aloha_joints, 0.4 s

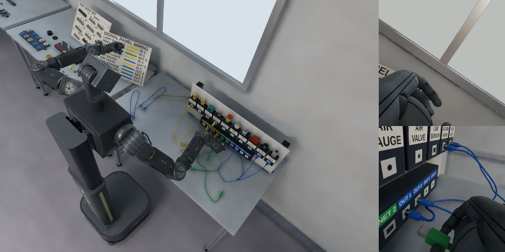R joints 23 32 -23 80 -10 -74 120, 596 -411 71, 55 -2 -84, 2 -100 4, 5, tips 16 25 91, 15 47 93, 5 38 53, -9 36 47, -18 35 43. L joints -47 73 49 114 100 -19 61, 506 401 388, 55 -79 -26, -82 -57 0, 14, tips 14 -21 90, 14 -58 91, 5 -37 62, -9 -33 56, -18 -33 50. Torso joints 799. Base. Camera -280 -700 1390, 51 33 -79, 66 -74 13
[-0.815, 1.278, 0.862, 1.981, 1.741, -0.332, 1.057, 0.17, 0.014, -0.021, 0.090, 0.014, -0.058, 0.091, 0.005, -0.037, 0.062, -0.009, -0.033, 0.056, -0.018, -0.033, 0.050, 0.395, 0.562, -0.404, 1.400, -0.176, -1.289, 2.092, 0.06, 0.016, 0.025, 0.091, 0.015, 0.047, 0.093, 0.005, 0.038, 0.053, -0.009, 0.036, 0.047, -0.018, 0.035, 0.043, 0.799, 0.000, 0.000, 0.000]

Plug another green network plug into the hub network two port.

[-0.814, 1.277, 0.863, 1.983, 1.743, -0.333, 1.054, 0.17, 0.014, -0.021, 0.091, 0.014, -0.058, 0.091, 0.005, -0.037, 0.063, -0.009, -0.033, 0.056, -0.018, -0.033, 0.050, 0.535, 0.462, -0.445, 1.122, -0.238, -1.175, 2.109, 0.00, 0.016, 0.036, 0.086, 0.018, 0.035, 0.085, 0.005, 0.038, 0.053, -0.009, 0.036, 0.047, -0.018, 0.034, 0.043, 0.799, 0.000, 0.000, 0.000]
